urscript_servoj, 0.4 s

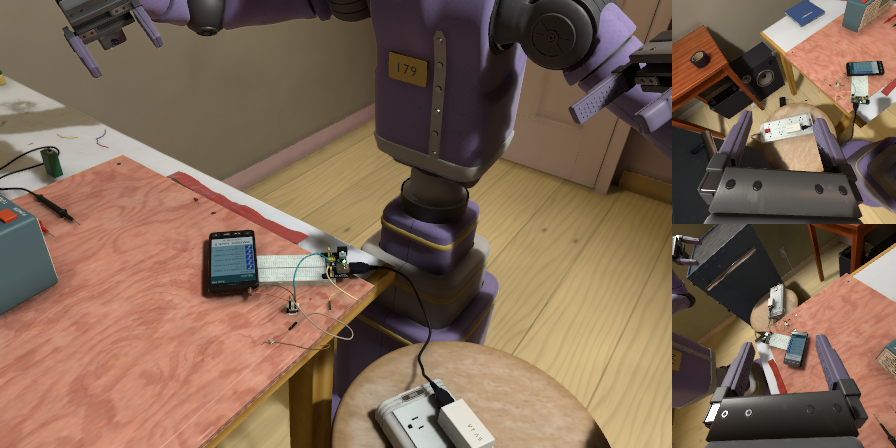R joints 65 60 -28 76 -53 89 -41, 418 -224 273, 20 89 -40, 89 -34 -31, 68. L joints -3 56 67 134 -79 90 -23, 289 284 302, 78 -40 -49, -58 -75 -32, 68. Torso joints 280. Camera 769 357 477, -66 -49 -57, -62 79 3
servoj([1.1340, 1.0471, -0.4939, 1.3211, -0.9188, 1.5477, -0.7141]) # right
rq_move(0) # right
servoj([-0.0445, 0.9687, 1.1750, 2.3383, -1.3763, 1.5764, -0.4009]) # left
rq_move(0) # left
set_torso([0.280])

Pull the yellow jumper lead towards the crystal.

servoj([1.0847, 1.0219, -0.5936, 1.5879, -1.0802, 1.4302, -0.6204]) # right
rq_move(89) # right
servoj([-0.1143, 0.9327, 0.8724, 2.3341, -1.4786, 1.4729, -0.6148]) # left
